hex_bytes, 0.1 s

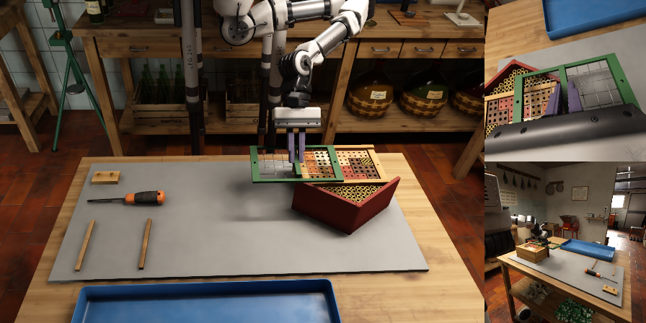R 145 591 665, 3 76 -65, -100 0 -5, 11. Base. Camera 754, 2 67 74, 100 -2 0

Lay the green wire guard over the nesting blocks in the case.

7CF6E37BA8027E8807FF2800800800
